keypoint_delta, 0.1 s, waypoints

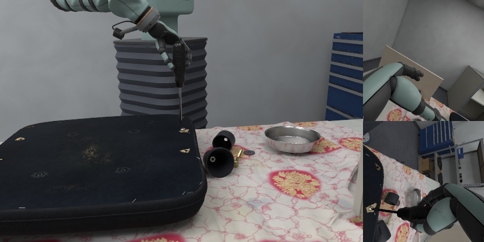R -13 103 816, 31 88 -36, 73 2 68, 26, tips 12 20 104, 17 58 105, 3 59 105. L 414 -223 1153, -70 30 -65, -69 -2 72, 81, tips 13 10 103, 18 -89 104, 3 -89 105. Camera 354, -1 29 96, 100 4 0

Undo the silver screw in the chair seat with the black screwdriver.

R520499514470500496460499456t504524492i500485495m501492497 L501501500500500499500499500
